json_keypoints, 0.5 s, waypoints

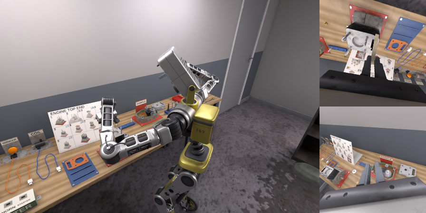R 405 -347 449, 80 17 -57, 20 -98 -1, 14. L 489 226 275, 34 -14 -93, 37 93 0, 11. Base. Camera -201 860 893, 39 -79 -47, -88 -47 4
{"right": {"points": [308.5, -367.0, 517.3, 401.5, -330.6, 448.7, 408.2, -363.4, 448.5]}, "left": {"points": [448.1, 243.1, 386.0, 495.2, 240.6, 274.5, 483.6, 212.0, 274.6]}, "base": [0.0, 0.0, 0.000]}

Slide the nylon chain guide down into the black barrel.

{"right": {"points": [308.5, -367.1, 517.3, 401.5, -330.7, 448.7, 408.2, -363.6, 448.5]}, "left": {"points": [434.3, 248.1, 347.3, 525.7, 220.6, 273.9, 517.8, 201.7, 274.0]}}
